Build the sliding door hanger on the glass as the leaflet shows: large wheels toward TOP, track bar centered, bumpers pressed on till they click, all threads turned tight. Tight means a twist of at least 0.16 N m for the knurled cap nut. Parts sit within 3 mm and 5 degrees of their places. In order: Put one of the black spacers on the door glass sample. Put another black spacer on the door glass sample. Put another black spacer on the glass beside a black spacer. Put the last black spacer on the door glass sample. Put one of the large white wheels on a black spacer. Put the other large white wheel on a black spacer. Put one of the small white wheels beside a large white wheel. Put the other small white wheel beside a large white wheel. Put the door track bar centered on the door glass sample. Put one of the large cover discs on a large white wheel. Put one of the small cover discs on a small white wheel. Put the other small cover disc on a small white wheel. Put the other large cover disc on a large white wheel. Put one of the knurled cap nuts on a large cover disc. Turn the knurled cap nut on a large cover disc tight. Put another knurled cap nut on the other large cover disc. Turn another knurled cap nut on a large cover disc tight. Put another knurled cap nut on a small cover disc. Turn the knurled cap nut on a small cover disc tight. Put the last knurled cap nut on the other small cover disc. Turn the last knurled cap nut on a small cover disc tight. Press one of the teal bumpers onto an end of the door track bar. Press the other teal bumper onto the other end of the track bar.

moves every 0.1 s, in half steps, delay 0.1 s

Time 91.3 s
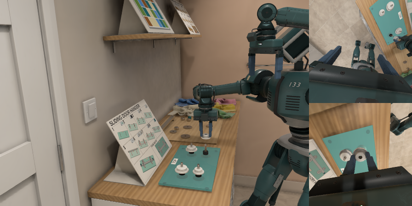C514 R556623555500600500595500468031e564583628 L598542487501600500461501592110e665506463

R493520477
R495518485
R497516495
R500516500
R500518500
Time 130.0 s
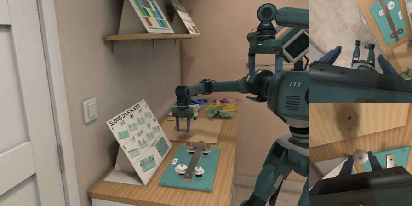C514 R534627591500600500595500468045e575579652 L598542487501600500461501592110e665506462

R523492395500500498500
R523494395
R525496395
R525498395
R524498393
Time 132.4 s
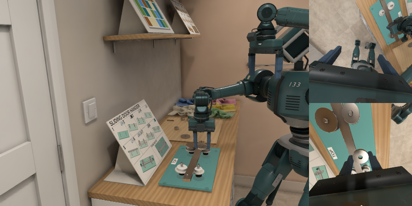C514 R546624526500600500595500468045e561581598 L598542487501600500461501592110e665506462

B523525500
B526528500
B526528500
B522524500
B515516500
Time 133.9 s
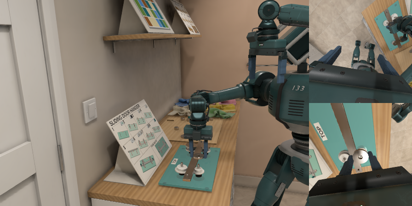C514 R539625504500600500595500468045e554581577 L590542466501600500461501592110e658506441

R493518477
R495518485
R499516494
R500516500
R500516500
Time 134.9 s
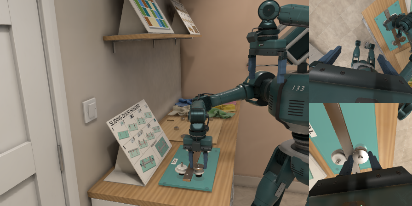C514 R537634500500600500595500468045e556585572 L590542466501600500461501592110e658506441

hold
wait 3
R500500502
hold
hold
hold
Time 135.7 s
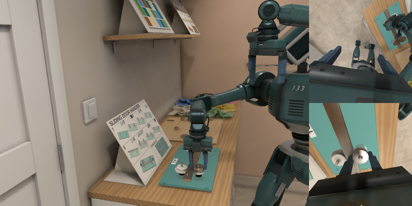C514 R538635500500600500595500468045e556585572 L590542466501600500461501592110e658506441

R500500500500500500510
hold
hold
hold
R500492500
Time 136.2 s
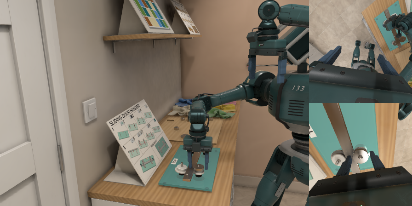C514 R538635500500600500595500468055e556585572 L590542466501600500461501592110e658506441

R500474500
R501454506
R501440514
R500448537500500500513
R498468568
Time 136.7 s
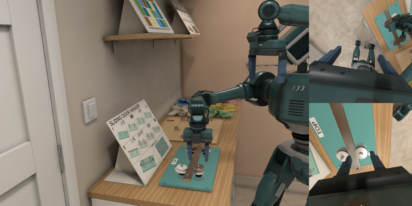C514 R538625502500600500595500468055e555581573 L590542466501600500461501592110e658506441

R497492595
R498502605
R499506611
R501504610
R499504611
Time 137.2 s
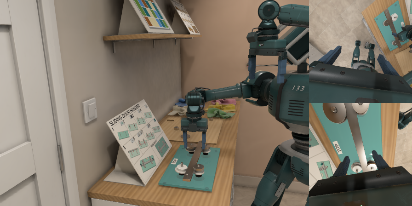C514 R538623530500600500595500468068e555581602 L590542466501600500461500592110e658506441

R499506611
R499506611
R499504611
R498504609
R499506611
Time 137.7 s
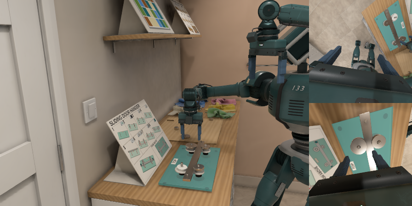C514 R538624559500600500595500468068e566580628 L590542466501600500461501592110e658506441

R499506611
R499506611
R498508609
R498510609
R498512609
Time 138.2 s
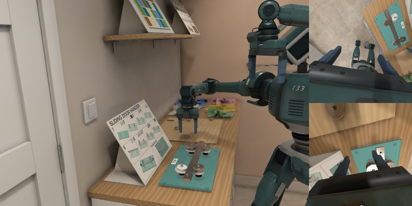C514 R539626588500600500595499468068e584576648 L590542466501600500461501592110e658506441

R498512609
R498512609500500502500
R498512605
R498510588
R499506566
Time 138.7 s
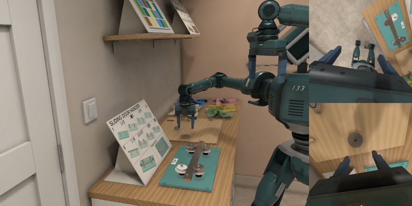C514 R539629615500600500595500468068e601568658 L591542466501600500461501592110e658506441

R500504537
R499502516
hold
hold
hold
R500514498
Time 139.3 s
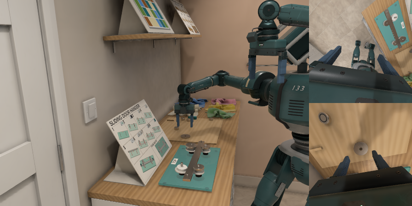C514 R539630620500600500595500468068e603567659 L590542466501600500461501592110e658506441

R500532498
R502552498
R502564498
R500558498
R500544500
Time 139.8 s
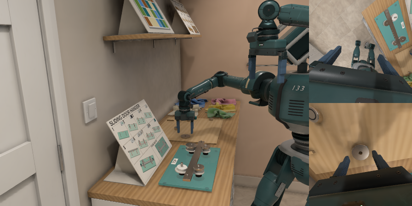C514 R539641620500600500595500468068e601568658 L590542466501600500461501592110e658506441

R500524500
R500510500
R500502500
hold
hold
R500500500500502500479
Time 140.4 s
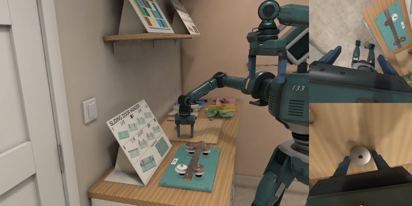C514 R539646620500600500595500468068e600569658 L590542466501600500461501592110e658506441

hold
hold
hold
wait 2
R500490500
R500474500
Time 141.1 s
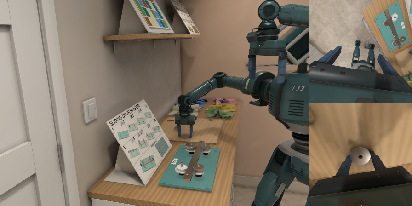C514 R539646620500600500595500467057e600569658 L590542466501600500461501592110e658506441

R499454494
R498436482
R495438458
R491454426
R488470404
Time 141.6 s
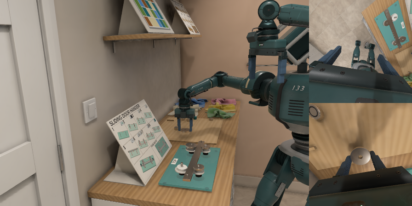C514 R539633614500600500594500467057e597570656 L591542466501600500461501592110e658506441

R486476395
R488478392500498500500e424524451
R488478392
R486478395500500500500
R486484393
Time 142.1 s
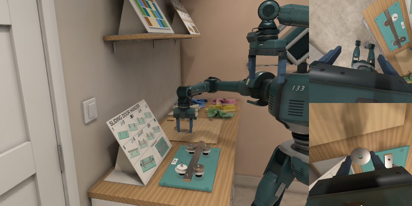C514 R535627589500600500595500468057e582576647 L590542466501600500461501592110e658506441

R486488393
R487492390
R488496392
R485498391
R488498392
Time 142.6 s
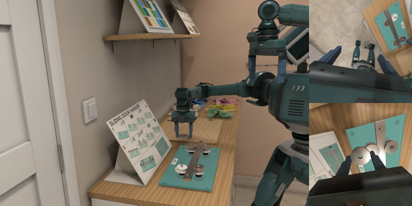C514 R530624558500600500595500468057e562581621 L590542466501600500461501592110e658506441

R487498390
R487498390
R485498391
R486498395
R486498397
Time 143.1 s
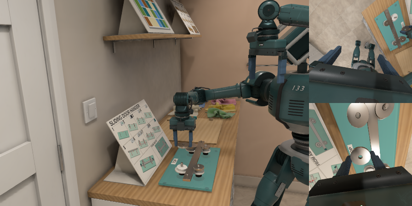C514 R526624532500600501595500467057e555582599 L590542466501600500461501592110e658506441

R490500412
R493498436
R494498462498500500500
hold
hold
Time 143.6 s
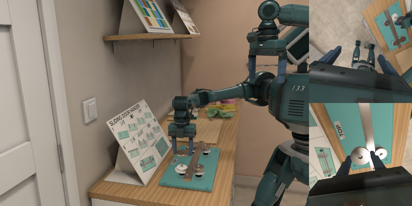C514 R523624512500600500595500467057e554580579 L590542466501600500461501592110e658506441

hold
hold
R497508486
R493516475
R491522469
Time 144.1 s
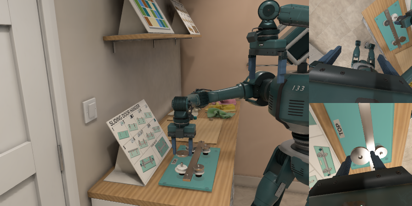C514 R523625510500600500595500468057e554580576 L590542466501600500461501592110e658506441

R492520471500500500500
R496518480
R498516492
R500516500
R500516502
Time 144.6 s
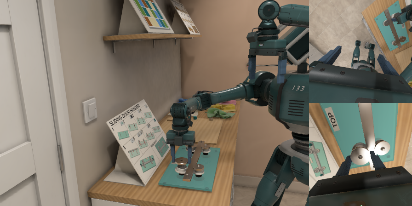C514 R521630505500600500595500468057e555581571 L590542466501600500461501592110e658506441

R500516500
R500516500
R500514500
R500508500
R500504500
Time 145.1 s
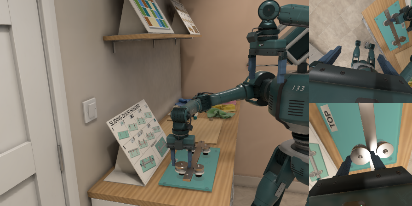C514 R521634505500600500595500468057e555584572 L590542466501600500461501592110e658506441

hold
hold
hold
R502502500500500498510
hold
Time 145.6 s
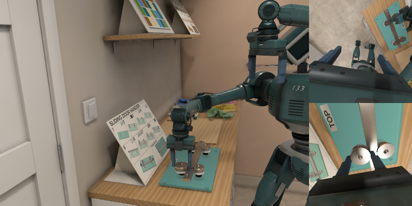C514 R521635505500600500595500468057e555584572 L590542466501600500461501592110e658506441

hold
hold
R498490500
R498472500
R499454506
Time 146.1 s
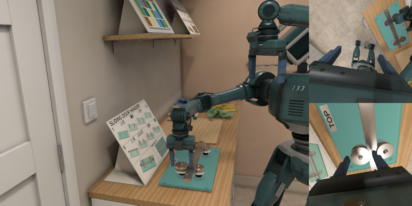C514 R521633505501600500595499468067e555583572 L590542466501600500461501592110e658506441

R503440514
R503446536500500500474
R506468566500498500500
R507490593
R510502606502498500500
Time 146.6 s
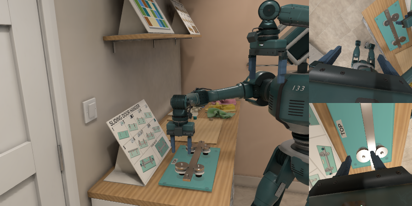C514 R522622515500600500595500468053e554579580 L591542466501600500461500592110e658506441

R510504608502496500500
R511504610500494500500
R511504610500494500500
R511506610500494498500
R511506610502492498500
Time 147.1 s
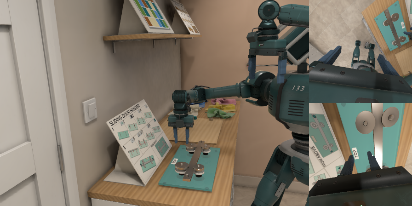C514 R526623547500600500596500473041e558581613 L590542466501600500461501592110e658506441

R510504608502492500500
R511504610500492500500
R509504611500490500500
R509504611500490500500
R510504608502490500500
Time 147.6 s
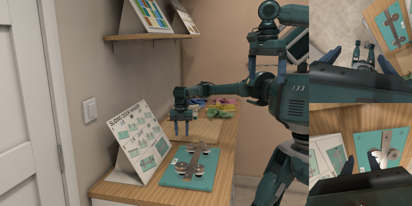C514 R529624573500600500598500480041e569579632 L590542466501600500461501592110e658506441

R511504610502490500500
R510504608500490500500
R509504611500488500500
R509504609500488500500
R510504608500490500500
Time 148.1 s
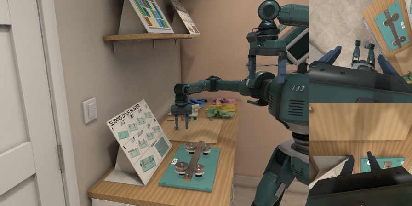C514 R533625604500600500600500491041e590573652 L590542466501600500461501592110e658506441

R511504610502490500500
R511504610502488500500
R509504609500488500500
R509504611500490500500
R509504611500490500500e544488515
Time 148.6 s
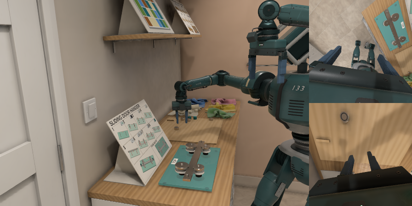C514 R536626630500600500600500500041e603567659 L590542466501600500461501592110e658506441

R510506608502490500500
R509504609502490502500
R509504611502490500500
R511504610500492500500
R511504610500492500500
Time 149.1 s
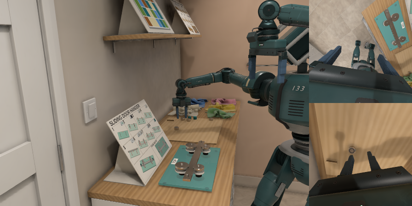C514 R539627659501600500600499509041e613564661 L591542466501600500461501592110e658506441

R511504610500492502500
R509504611502492502500
R509504611502494500500
R508504607502496500500
R510506604502496500500
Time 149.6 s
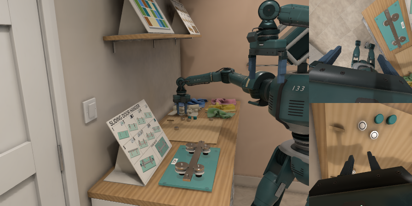C514 R543628691500600500599500515041e611564661 L590542466501600500461501592110e658506441

R508504588
R505504564500498500500
R500502539
hold
hold
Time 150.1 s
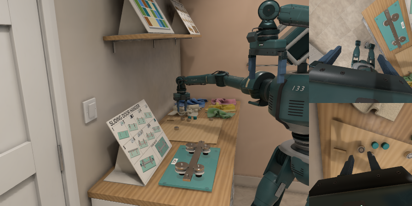C514 R545629705500600499599500517041e603568659 L590542466501600500461501592110e658506441

hold
R500500502
hold
R500500500
R502508498
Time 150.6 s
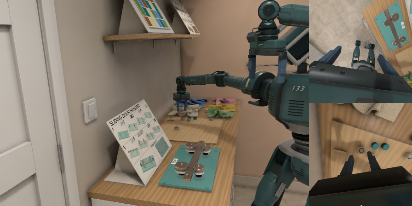C514 R545629706501600500599500517041e603568659 L590542466501600500461501592110e658506441

R504522497
R505540497
R505558495
R503560495
R502550498
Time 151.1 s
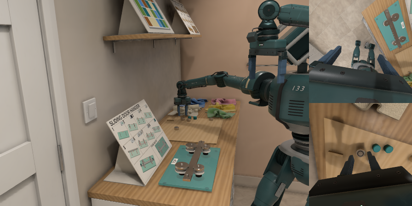C514 R546640705501600500599499517041e603569659 L590542466501600500461501592110e658506441

R502532500
R502518500
R500508500
hold
hold
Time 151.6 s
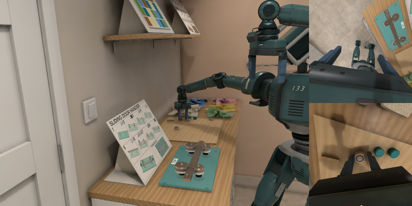C514 R546645705500600500599500517041e601570658 L590542466501600500461501592110e658506441

hold
R500498500500500502479
hold
R500500500
hold
R500492500
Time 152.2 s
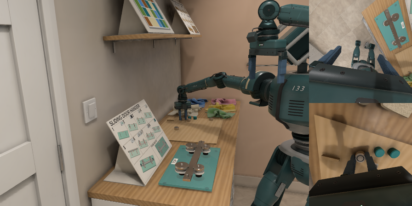C514 R546644705500600500599500517029e602570658 L590542466501600500461501592110e658506441

R500474500
R500454492
R500438480500498500500e533486513
R499444455500496500500
R496464423500490500500
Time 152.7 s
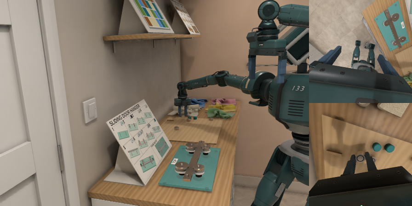C514 R546636703500600500598500517029e606567660 L590542466501600500461501592110e658506441

R497484398500482498500
R497490386500476498500
R497492386498470498500
R496492384498462500500e515496503
R496494384498456500500e509504502
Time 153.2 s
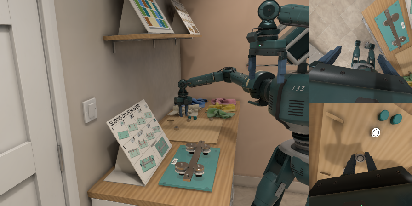C514 R544630675500600501593500537029e617562662 L590542466501600500461501592110e658506441

R496494384500450500500
R497494386500446498500
R496494384500442498500
R496492384498438500500
R497492386498436500500
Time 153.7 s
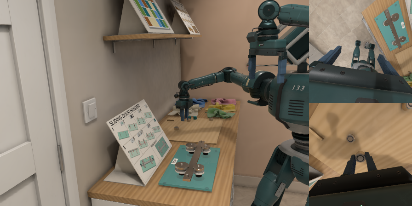C514 R542629645500600501565499576029e613563662 L590542466501600500461501592110e658506441

R497492386500436500500
R497492386500436500500
R497492386500436500500
R497492388500436498500
R497494388500438498500
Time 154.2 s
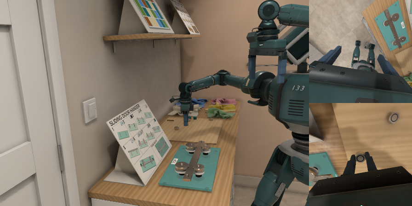C514 R541627615500600501512499599029e600569657 L590542466501600500461501592110e658506441

R495492387498438500500
R495492389498444500500
R497492388500448500500
R497494388500452500500e423522436
R497494386498456500500
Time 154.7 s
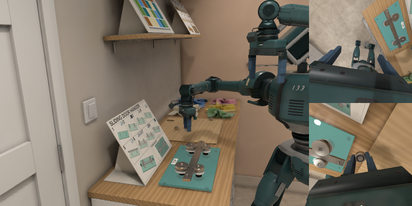C514 R539625589500600501465500594029e584576648 L590542466501600500461501592110e658506441

R495494389498462500500
R496494393500470500500
R497496409500476500500
R498498433498484502500
R498498460498492500500
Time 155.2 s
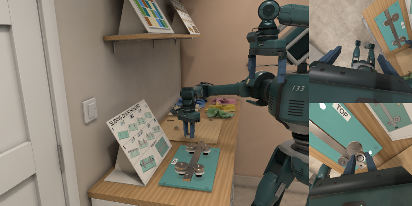C514 R537624559501600501436500576029e565580626 L590542466501600500461501592110e658506441

hold
R499500496500500500500
hold
R502500500
R505504503
